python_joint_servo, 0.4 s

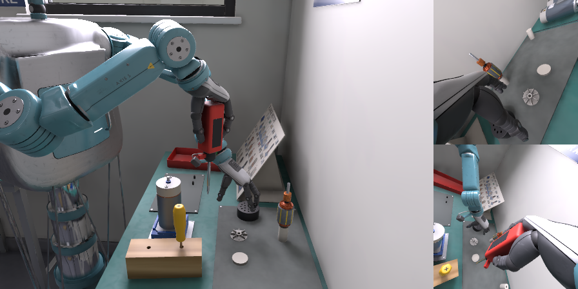R joints 73 9 -44 73 68 -86 -19, 542 -7 383, 0 0 -100, 37 93 0, 36, tips 15 19 124, 24 70 126, 7 70 125. L joints 68 36 -101 87 28 -50 81, 532 190 91, 0 0 -100, -100 -1 0, 96, tips 17 11 124, 22 -102 126, 6 -99 126. Torso joints 434. Base. Camera 832 -574 619, -40 83 -38, 90 44 1
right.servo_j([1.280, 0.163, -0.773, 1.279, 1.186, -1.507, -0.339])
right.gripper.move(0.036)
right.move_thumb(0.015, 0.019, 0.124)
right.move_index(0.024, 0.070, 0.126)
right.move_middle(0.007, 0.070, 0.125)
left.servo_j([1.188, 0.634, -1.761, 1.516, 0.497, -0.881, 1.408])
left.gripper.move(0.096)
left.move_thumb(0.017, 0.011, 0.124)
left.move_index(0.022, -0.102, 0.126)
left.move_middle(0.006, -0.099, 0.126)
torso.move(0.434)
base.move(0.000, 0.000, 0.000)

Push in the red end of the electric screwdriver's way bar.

right.servo_j([1.281, 0.163, -0.772, 1.281, 1.186, -1.509, -0.337])
right.gripper.move(0.021)
right.move_thumb(0.017, 0.051, 0.115)
right.move_index(0.023, 0.056, 0.122)
right.move_middle(0.006, 0.053, 0.118)
left.servo_j([1.199, 0.649, -1.757, 1.549, 0.504, -0.902, 1.406])
left.move_thumb(0.015, 0.012, 0.123)
left.move_index(0.024, -0.106, 0.124)
left.move_middle(0.007, -0.106, 0.125)
